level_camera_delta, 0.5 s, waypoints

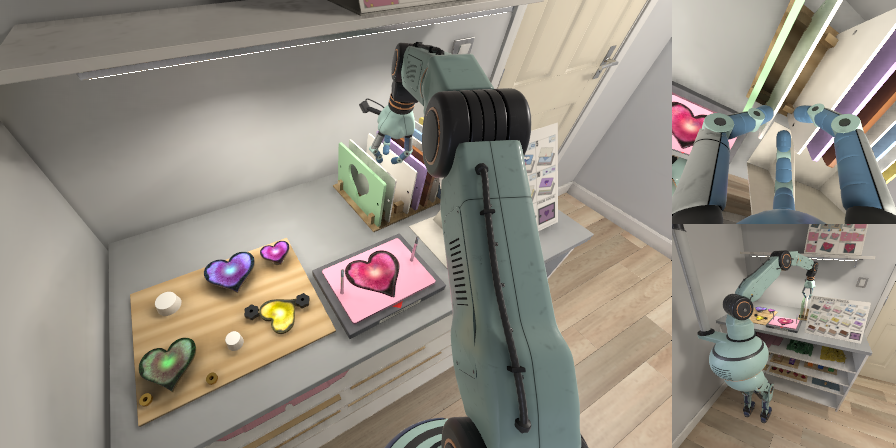R 139 488 725, -8 99 13, 87 0 50, 27, tips 0 -22 146, 18 11 146, -19 10 146. Base. Head -27 46. Camera 1561, 0 72 69, 100 0 0

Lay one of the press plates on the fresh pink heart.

R484523522500500500501t500500500i500501500m499500500 B500500500 E500501
